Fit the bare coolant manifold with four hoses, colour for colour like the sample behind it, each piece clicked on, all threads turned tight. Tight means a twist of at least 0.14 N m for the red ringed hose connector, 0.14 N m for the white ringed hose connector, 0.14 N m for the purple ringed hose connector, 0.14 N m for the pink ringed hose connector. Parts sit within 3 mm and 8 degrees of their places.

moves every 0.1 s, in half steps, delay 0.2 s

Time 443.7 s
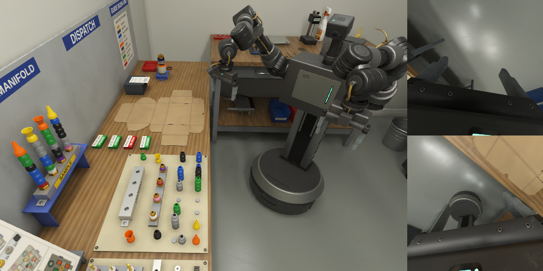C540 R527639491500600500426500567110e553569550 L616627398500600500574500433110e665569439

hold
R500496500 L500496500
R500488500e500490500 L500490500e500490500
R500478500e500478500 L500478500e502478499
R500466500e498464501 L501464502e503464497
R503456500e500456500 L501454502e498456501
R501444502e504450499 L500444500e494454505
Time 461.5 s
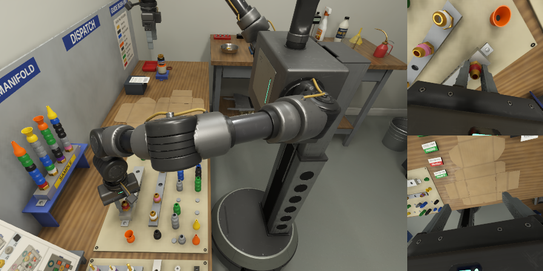C540 R447585506500600500497500600110e507515528 L438672358500600500405500469024e488574333

L496500498500638500500e500500500
L496500498500638500500e498504501
L497500500498638501500e500500500
L496500501500638503500e500500500
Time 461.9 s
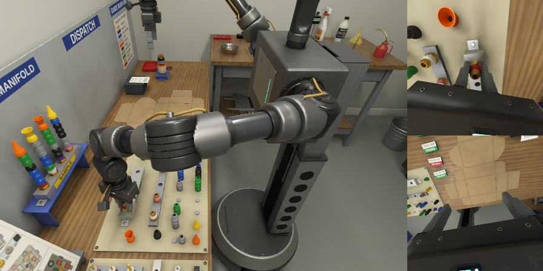C540 R447585506500600500497500600110e507515528 L438672358500600500417500555024e487574334

L496500501500638500500e500500500
L496500501500640500500e500504497
L496500501501638502500
L496498501501638502500e500498500
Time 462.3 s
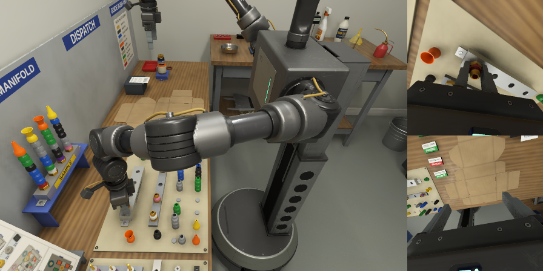C540 R447585506500600500497500600110e507516528 L438672358500600500491500600024e487574334

L497498503501640502500e502496499
L497498503501640502500e500502500
L497498503501640502500e500502500
L498498501501638502500e502500496
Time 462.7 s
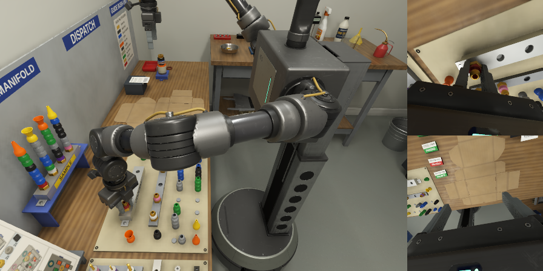C540 R447585506500600500497500600110e507516528 L438672358500600500572500569024e487574334

L498498501501638502500e502494499
L498498501500628500500
L498498501500586500500
L498498501500540500500
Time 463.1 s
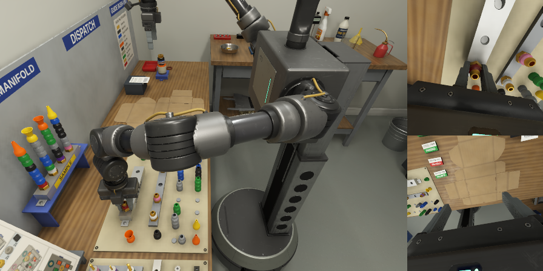C540 R447585506500600500497500600110e507516528 L438672358500600500599500487024e487573334

hold
hold
hold
L498498501500500500512
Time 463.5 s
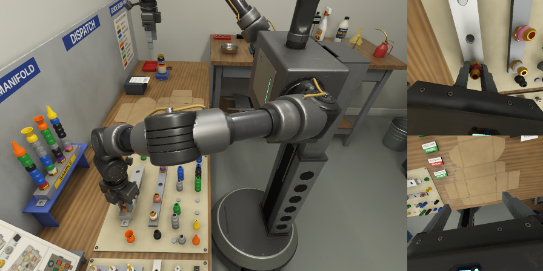C540 R447585505500600500497500600110e507516528 L438672358500600500592500460024e487572335

hold
hold
L501500502
L501500502500472500500
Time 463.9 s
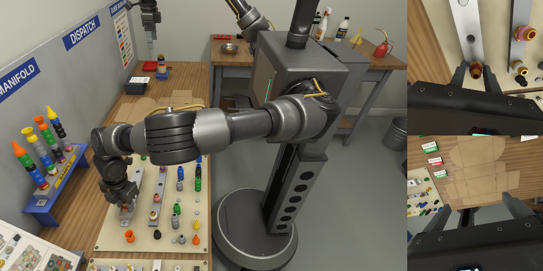C540 R447585506500600500497500600110e507516528 L438672358500600500592500460036e487571335

L500500500500424500500
L499500498500382500500
L499500498500364500500
L500502500500362500500
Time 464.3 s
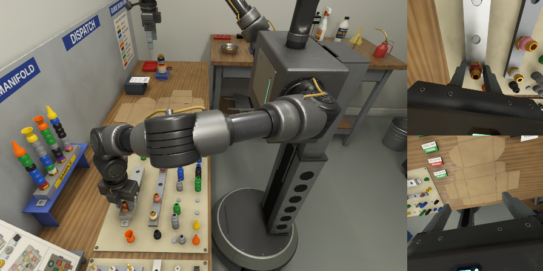C540 R447585506500600500497500600110e507516528 L438672359500600500600500498036e487574334

L500500500500362500500
L500500500500362500500
L502500499500360500500e502514493
L500500497500362500500
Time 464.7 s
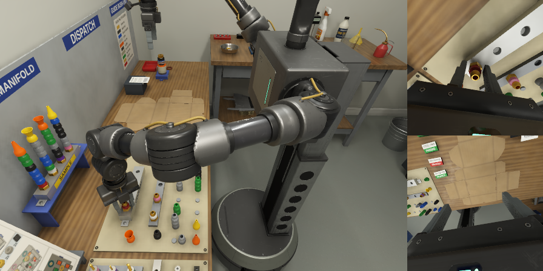C540 R447585506500600500497500600110e507516528 L438672358500600500564500577036e488580332

L500500497500360500500e502498499
L500500500500362500500e500496500
L500498500500362500500e500492500
L501500502500362500500e500500497
